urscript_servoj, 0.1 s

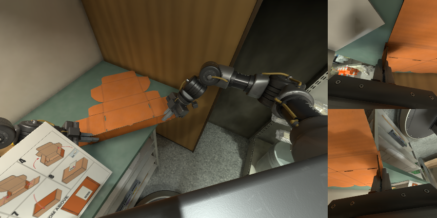R joints 62 38 -73 100 -62 3 42, 491 -108 820, -5 63 -78, -98 -18 -9, 2. L joints 69 59 -95 112 -34 9 47, 455 207 821, 9 -72 -69, 100 5 9, 3. Torso joints 700. Base. Camera 120 -18 1388, 59 -14 -80, -23 -97 0
servoj([1.0807, 0.6554, -1.2744, 1.7366, -1.0766, 0.0486, 0.7292]) # right
rq_move(250) # right
servoj([1.1974, 1.0327, -1.6619, 1.9473, -0.5869, 0.1488, 0.8219]) # left
rq_move(248) # left
set_torso([0.700])
set_base([0.000, 0.000, 0.0000])

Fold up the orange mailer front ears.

servoj([1.2341, 0.4965, -1.4215, 1.4689, -1.2731, 0.2316, 0.8935]) # right
rq_move(254) # right
servoj([1.2840, 0.9234, -1.7030, 1.7767, -0.7676, 0.3470, 1.0703]) # left
rq_move(255) # left
set_torso([0.699])
set_base([0.000, 0.000, 0.0004])
